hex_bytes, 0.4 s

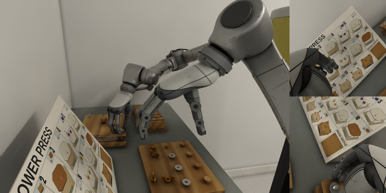R -90 373 672, 0 100 0, -56 0 -83, 30, tips 15 27 134, 26 73 135, 7 74 135, -11 44 70. L 63 197 356, 0 100 0, 100 0 5, 104, tips 9 10 133, 25 -112 135, 6 -113 135, -11 -113 131. Base. Camera 454, 1 33 94, 100 -2 0

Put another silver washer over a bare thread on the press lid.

7FD7FD6E4800800800C8B80085F7F77F37DB7F37F37D97F38017F87FD800800800800800800000800800800800800800800800800800800800800800800
